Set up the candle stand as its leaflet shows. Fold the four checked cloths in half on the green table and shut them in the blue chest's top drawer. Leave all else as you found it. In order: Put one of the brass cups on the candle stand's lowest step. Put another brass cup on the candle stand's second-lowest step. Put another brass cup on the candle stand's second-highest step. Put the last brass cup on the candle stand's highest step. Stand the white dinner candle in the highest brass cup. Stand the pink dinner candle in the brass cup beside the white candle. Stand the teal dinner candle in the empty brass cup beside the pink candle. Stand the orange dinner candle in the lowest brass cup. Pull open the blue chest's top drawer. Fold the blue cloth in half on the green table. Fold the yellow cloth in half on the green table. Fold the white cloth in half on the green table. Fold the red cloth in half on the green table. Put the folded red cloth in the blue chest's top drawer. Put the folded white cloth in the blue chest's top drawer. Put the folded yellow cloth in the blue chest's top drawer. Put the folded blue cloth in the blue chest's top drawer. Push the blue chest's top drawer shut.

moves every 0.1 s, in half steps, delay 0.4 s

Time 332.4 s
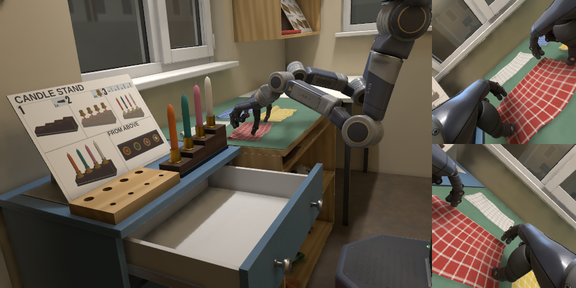C517 R536583611476597509409475533061t515508625i523585626m506584625r490540566l479539559e645567615 L521583568480597516576526441059t515490624i524415626m506416625r490460566l478461559e598572491

R478494510496496485500t500505499i500495499m500497499 L475496502491496485500t500493499i499505499
R480496511496496485500t500502500i500499500m500499500 L475496502490496487500t501480496i499510498m500508498r500499497l501500498
R480496511496496485500t500505500i500497500m500497500 L473496501492496488500t500498500i500502500m500502500r501500500l501500500
R480496511496496485500t500499500i500501500m500500501 L475496502492496488500t500506502i501497501m500498501
R481496509495496487500t500499500 L476496500491496490500m500496501r500500502
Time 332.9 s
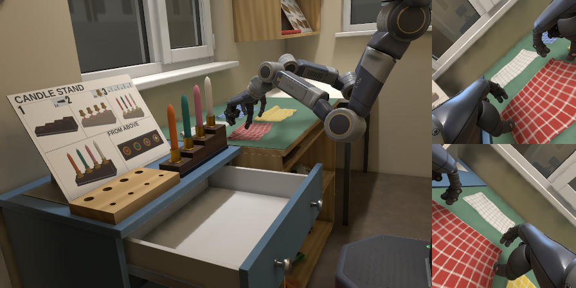C517 R533579612484599505407484532044t515517625i523575626m506576625r490540566l479539559e637561621 L516579568487599509579516441045t515484624i524424626m506424625r490460566l478461559e586567492

R483496508496498489500m500501500 L482496501493498490500i500498500
R490496507497498492500 L487498499494498493500t500501500
R497498503498498495500 L494498499
R500498500 L498498499498500499500
L500498500500500500500
